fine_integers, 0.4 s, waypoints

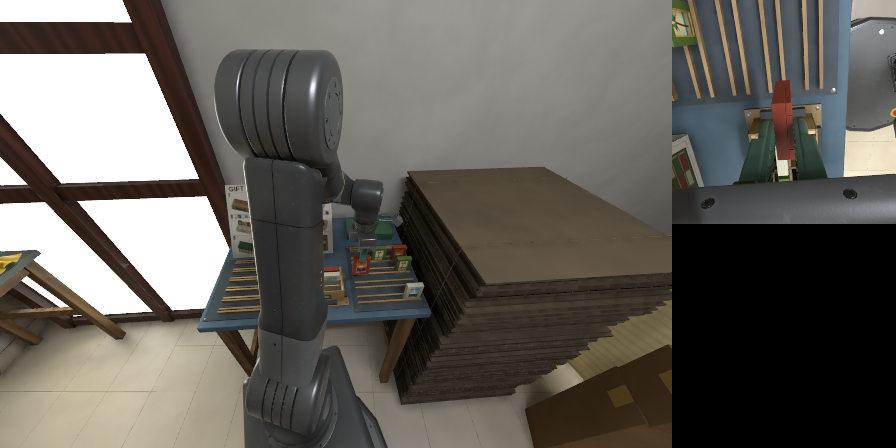R 339 -274 1003, 0 0 -100, -96 27 0, 15. Base. Camera -89 -31 1530, 73 -26 -63, -34 -94 0
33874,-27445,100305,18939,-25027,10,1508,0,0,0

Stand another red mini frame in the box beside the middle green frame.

37230,-11985,99633,18977,-25071,-13,829,-2,3,0
